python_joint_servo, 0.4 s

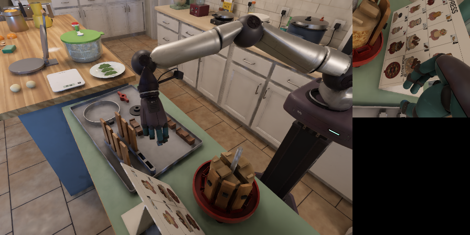R joints 50 74 55 43 -15 80 -94, 631 -233 1069, -1 1 -100, 31 95 1, 17, tips 15 31 124, 23 63 125, 6 63 125, -10 40 66, -21 39 59. Torso joints 831. Base. Camera 852 142 1536, -45 -60 -66, -82 58 4
arm.servo_j([0.870, 1.296, 0.953, 0.757, -0.257, 1.400, -1.640])
arm.gripper.move(0.017)
arm.move_thumb(0.015, 0.031, 0.124)
arm.move_index(0.023, 0.063, 0.125)
arm.move_middle(0.006, 0.063, 0.125)
arm.move_ring(-0.010, 0.040, 0.066)
arm.move_little(-0.021, 0.039, 0.059)
torso.move(0.831)
base.move(0.000, 0.000, 0.000)

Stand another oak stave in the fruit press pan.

arm.servo_j([0.869, 1.267, 0.802, 0.784, -0.205, 0.922, -1.090])
arm.move_middle(0.006, 0.062, 0.125)
arm.move_little(-0.021, 0.039, 0.060)
